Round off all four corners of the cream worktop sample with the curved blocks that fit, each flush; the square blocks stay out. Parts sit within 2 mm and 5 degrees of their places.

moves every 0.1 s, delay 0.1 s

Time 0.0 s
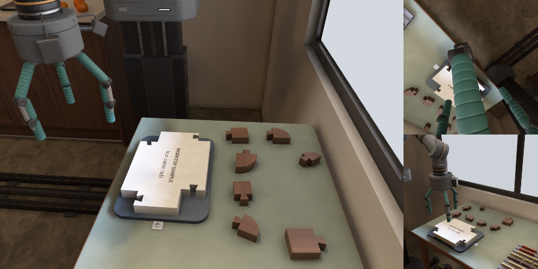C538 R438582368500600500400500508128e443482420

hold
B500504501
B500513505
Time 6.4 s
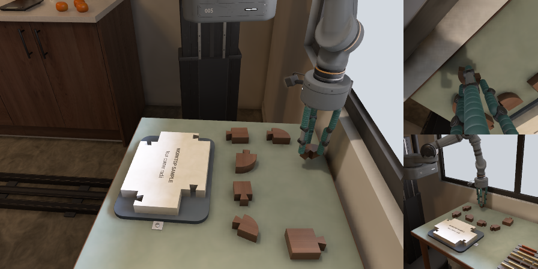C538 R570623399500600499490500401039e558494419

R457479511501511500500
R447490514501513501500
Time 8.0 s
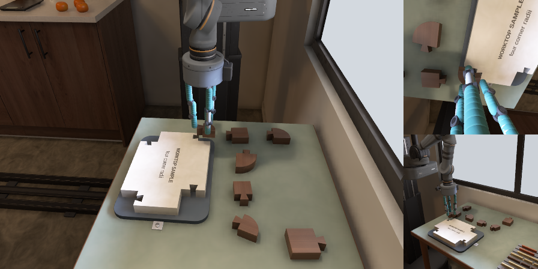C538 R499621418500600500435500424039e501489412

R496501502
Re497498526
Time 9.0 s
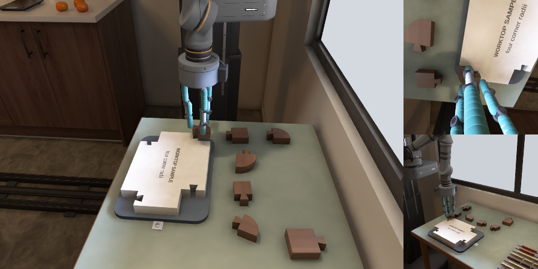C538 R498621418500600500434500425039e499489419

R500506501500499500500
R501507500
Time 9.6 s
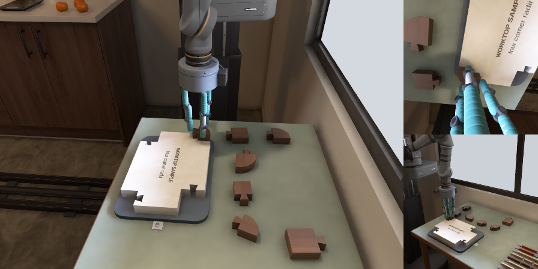C538 R498625419500600500434500424039e499492417

hold
R500500500
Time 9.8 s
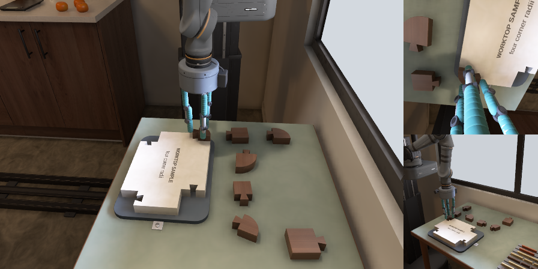C538 R498625419500600500435500424039e499493417

hold
R500501500
R500505500
R500508500
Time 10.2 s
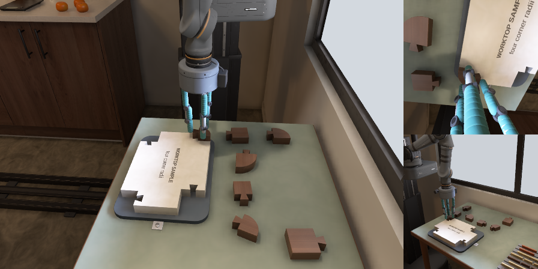C538 R498626419500600500435500424039e500494416

R500509500
R499507500
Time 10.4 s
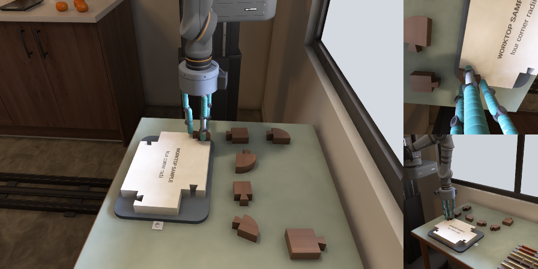C538 R498628419500600500434500424039e500496415

hold
R500501500
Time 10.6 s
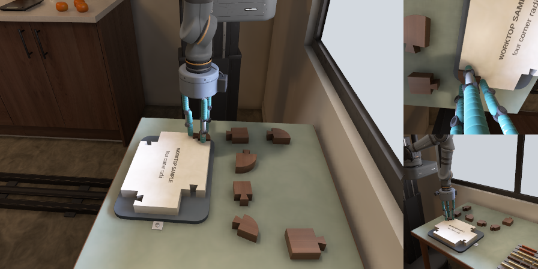C538 R498629419500600500435500424039e500497415

hold
hold
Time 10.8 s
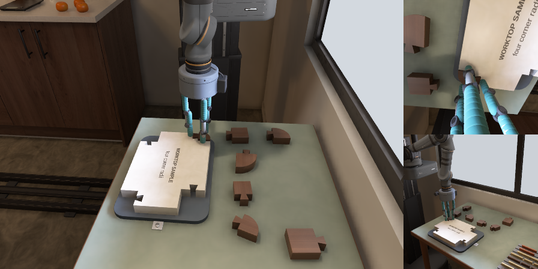C538 R498629419500600500434500424039e500497415

R500500500500500500510
R500500500500500500509
hold
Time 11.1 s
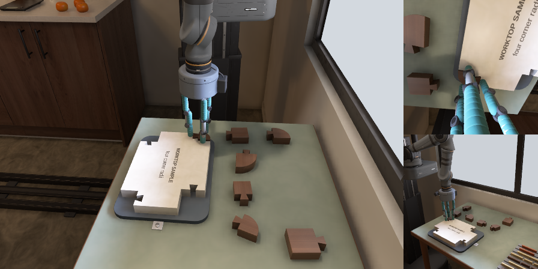C538 R498629418500600500434500424042e500497415

hold
hold
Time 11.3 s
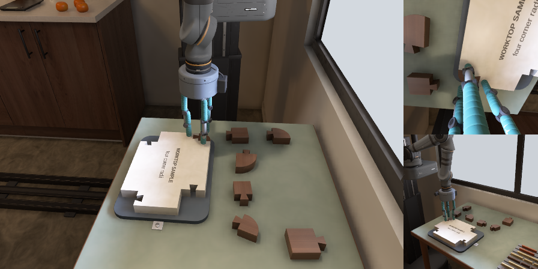C538 R498629418500600500434500424048e500497415

hold
R500495500500500500521
R501489500
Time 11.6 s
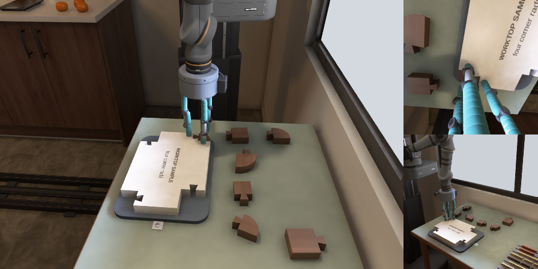C538 R498629419500600500434500424048e500496415

R504482498500498500500
R509478494500496500500
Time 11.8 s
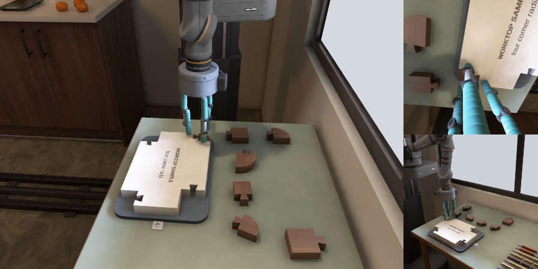C538 R499626418500600500435500424057e500492417

R521483487500490500500
R534493480500484500500
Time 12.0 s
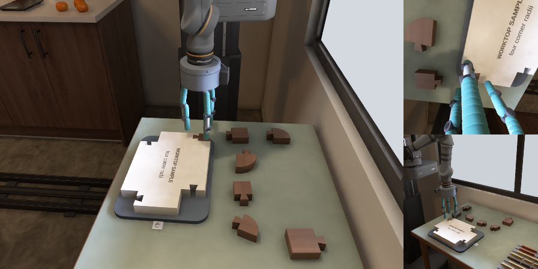C538 R501621417500600500438500422069e503488419

R544501474501480500500
R547505472500479500500
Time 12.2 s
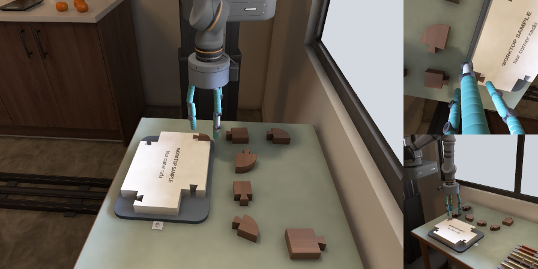C538 R509620412500600500449500414069e510488418

R545509473500479500500
R539511477500482500500
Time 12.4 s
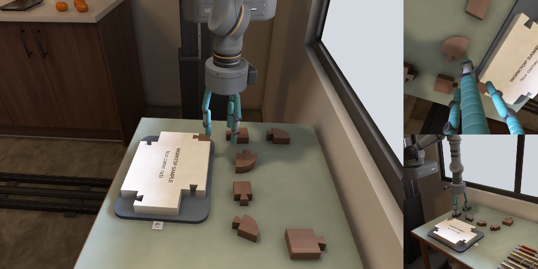C538 R520622406500600500464500407069e518491416

R527510484499488500500
R514506491499493499500
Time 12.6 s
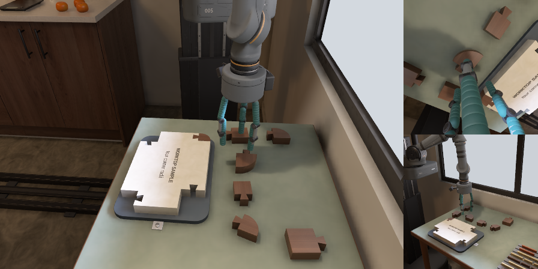C538 R528624401499600501476501403069e523494415

R505502497e499504503
Re498503502
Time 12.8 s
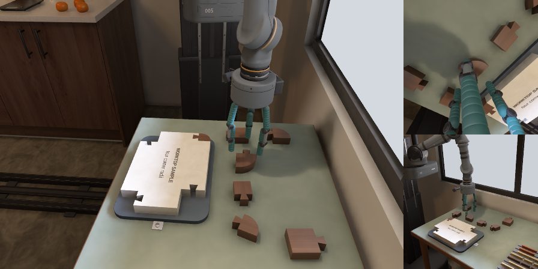C538 R530625400500600501479500402069e524495415

hold
hold
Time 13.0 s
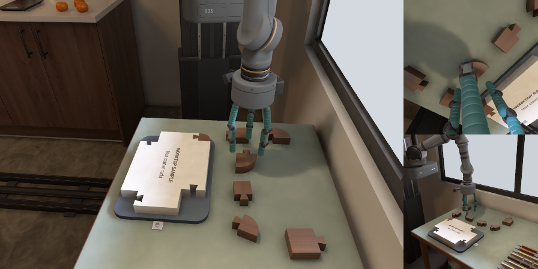C538 R530625400500600500479500402069e524495415

R500509499
R499516500500501500500
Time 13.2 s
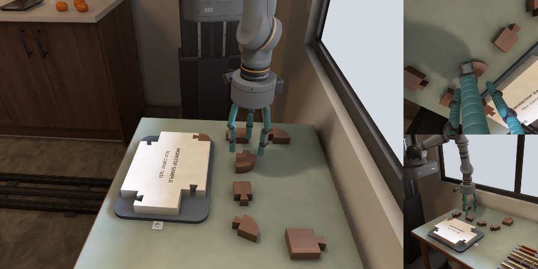C538 R530625400500600500479500402069e524496415

R499517500
R500514500
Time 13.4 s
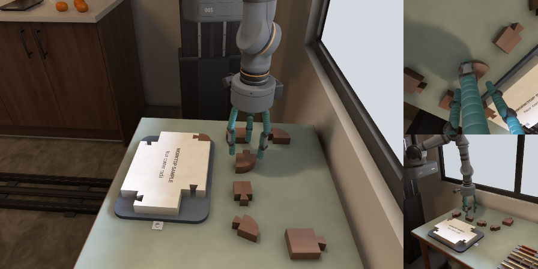C538 R530629400500600500479500402069e524500413

R500511500
R500508499
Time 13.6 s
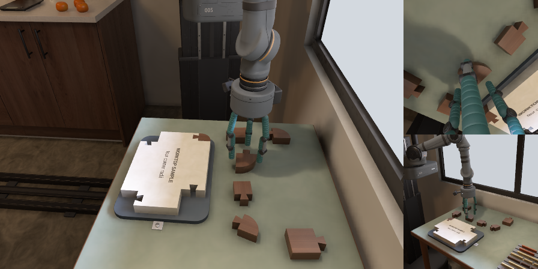C538 R530632400500600500479500402069e525502412

hold
hold
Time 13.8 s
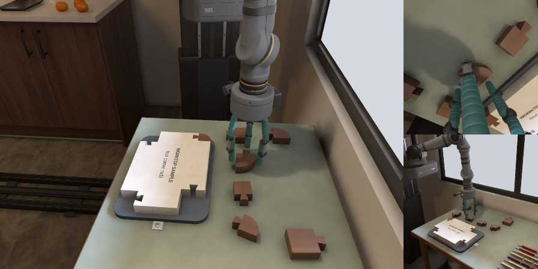C538 R530634400500600500479500402069e525503412

hold
hold
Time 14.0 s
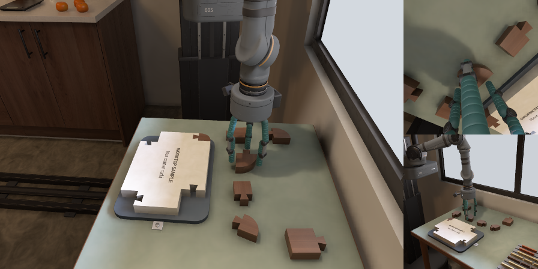C538 R530634400500600500479500402069e525503412

R500500501500501500460
R500500500500501500460
R500500500500500500460
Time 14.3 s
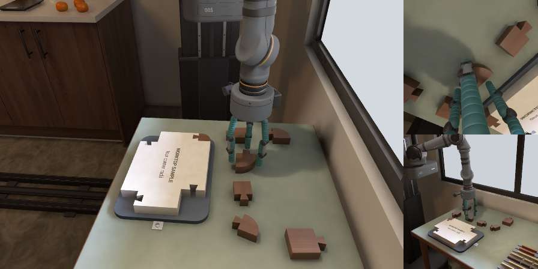C538 R530634400500600500478500403067e525503412

R500500500500500500460
R500500500500500500490
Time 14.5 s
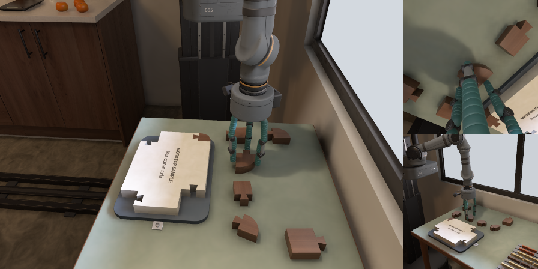C538 R530634400500600500478500402058e525503412

R500500500500500500490
R500500500500500500490
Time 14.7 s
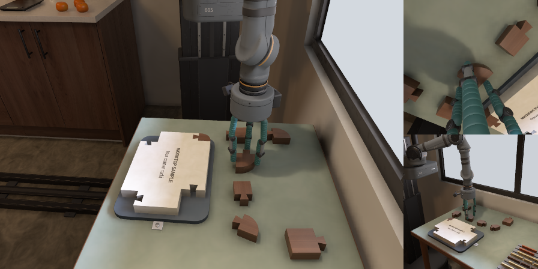C538 R530634400500600500478500402058e525503412

hold
R500498500
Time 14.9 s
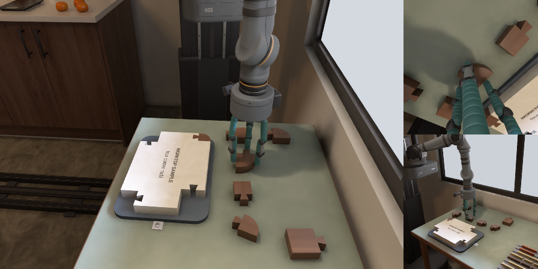C538 R530634400500600500478500402057e525503412

R500493500
R499483499
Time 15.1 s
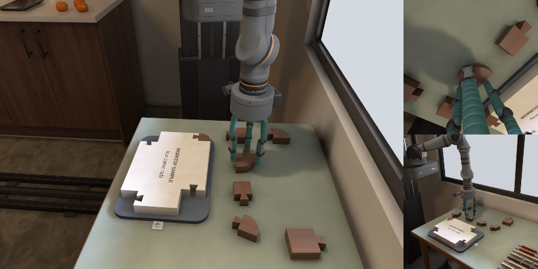C538 R530632400500600500478500402057e525502412

R497471498
R490467490
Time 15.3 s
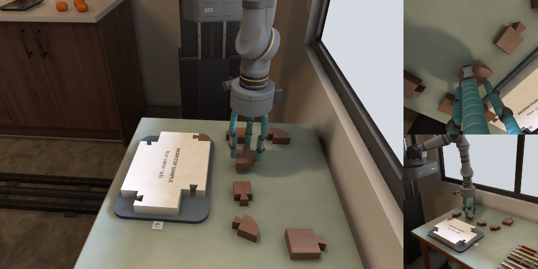C538 R529626399500600500478500402057e523496414

R479470479
R468480468500499500500
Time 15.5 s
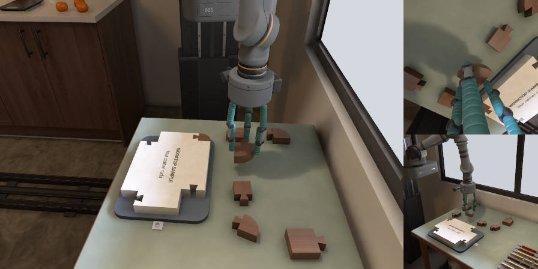C538 R525620395500600500478500402057e518491415

R460491461
R456499457500499500500
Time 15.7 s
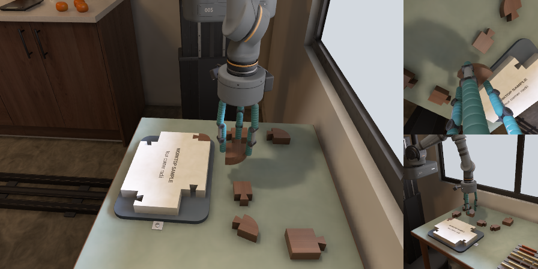C538 R517617387500600500479500402057e510491413

R455503455
R458506457499499501500
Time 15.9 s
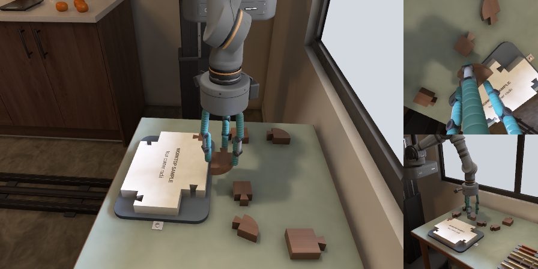C538 R507618378501600501479501402057e503496410

R461509461
R470509470
